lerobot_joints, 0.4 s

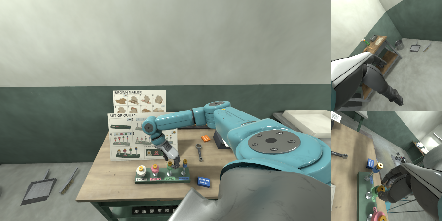R joints 56 53 -79 94 90 -103 -142, 311 -326 971, 0 0 -100, -100 -6 0, 29, tips 15 25 124, 24 69 125, 6 69 125. L joints 38 119 -38 135 71 -57 71, 330 461 1231, 1 0 -100, -87 -50 -1, 96, tips 15 12 123, 21 -106 124, 4 -106 125. Torso joints 470. Base. Head -46 36. Camera 86 -63 1542, 56 -58 -59, -72 -70 0
{"right_j1.pos": 55.6, "right_j2.pos": 52.7, "right_j3.pos": -78.5, "right_j4.pos": 93.7, "right_j5.pos": 89.8, "right_j6.pos": -103.1, "right_j7.pos": -141.7, "right_grip.pos": 30, "right_thumb_x.pos": 15.2, "right_thumb_y.pos": 25.1, "right_thumb_z.pos": 124.1, "right_index_x.pos": 24.1, "right_index_y.pos": 69.1, "right_index_z.pos": 124.9, "right_middle_x.pos": 6.4, "right_middle_y.pos": 68.8, "right_middle_z.pos": 125.0, "left_j1.pos": 37.9, "left_j2.pos": 119.2, "left_j3.pos": -38.3, "left_j4.pos": 135.5, "left_j5.pos": 71.1, "left_j6.pos": -56.6, "left_j7.pos": 70.8, "left_grip.pos": 100, "left_thumb_x.pos": 15.2, "left_thumb_y.pos": 12.0, "left_thumb_z.pos": 123.1, "left_index_x.pos": 21.2, "left_index_y.pos": -105.7, "left_index_z.pos": 124.2, "left_middle_x.pos": 4.1, "left_middle_y.pos": -106.2, "left_middle_z.pos": 125.3, "t1.pos": 469.9, "forward.pos": 0.0, "left.pos": 0.0, "turn_left.pos": 0.0, "pan.pos": -45.8, "tilt.pos": 36.4}

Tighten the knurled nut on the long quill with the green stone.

{"right_j1.pos": 54.8, "right_j2.pos": 51.8, "right_j3.pos": -78.9, "right_j4.pos": 92.1, "right_j5.pos": 88.9, "right_j6.pos": -102.1, "right_j7.pos": -142.5, "right_grip.pos": 17, "right_thumb_x.pos": 15.6, "right_thumb_y.pos": 37.2, "right_thumb_z.pos": 121.7, "right_index_x.pos": 23.6, "right_index_y.pos": 64.0, "right_index_z.pos": 123.9, "right_middle_x.pos": 6.4, "right_middle_y.pos": 63.0, "right_middle_z.pos": 123.5, "left_j1.pos": 37.9, "left_j2.pos": 119.2, "left_j3.pos": -38.3, "left_j4.pos": 135.5, "left_j5.pos": 71.1, "left_j6.pos": -56.6, "left_j7.pos": 70.8, "left_grip.pos": 100, "left_thumb_x.pos": 15.2, "left_thumb_y.pos": 12.0, "left_thumb_z.pos": 123.1, "left_index_x.pos": 21.2, "left_index_y.pos": -105.7, "left_index_z.pos": 124.2, "left_middle_x.pos": 4.1, "left_middle_y.pos": -106.2, "left_middle_z.pos": 125.3, "t1.pos": 469.9, "forward.pos": -0.1, "left.pos": -0.2, "turn_left.pos": 0.0, "pan.pos": -45.6, "tilt.pos": 36.4}
